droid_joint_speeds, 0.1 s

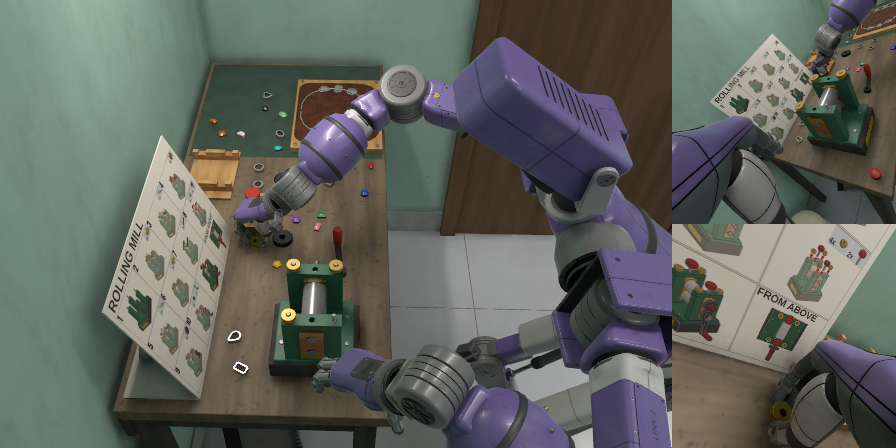R joints 128 30 -119 75 60 -56 86, 686 -199 16, 0 0 -100, 92 -39 0, 19, tips 15 30 124, 24 63 125, 6 64 125, -10 41 61. L joints 134 84 -72 113 108 -79 -7, 448 310 273, 0 0 -100, -77 64 0, 96, tips 15 12 123, 21 -106 124, 4 -106 125, -13 -107 122. Torso joints 314. Base. Camera 471 720 1095, 2 -67 -74, -100 -3 -1

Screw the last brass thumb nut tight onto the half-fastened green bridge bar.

[0.01, 0.01, 0.01, 0.02, 0.01, -0.01, 0.00, 0.96, 0.000, 0.000, 0.000, 0.000, 0.000, 0.000, 0.000, 0.000, 0.000, 0.000, 0.000, -0.027, 0.00, 0.00, 0.00, 0.00, 0.00, 0.00, 0.00, 0.00, 0.000, 0.000, 0.000, 0.000, 0.000, 0.000, 0.000, 0.000, 0.000, 0.000, 0.000, 0.000, 0.000, 0.000, 0.000, 0.00]
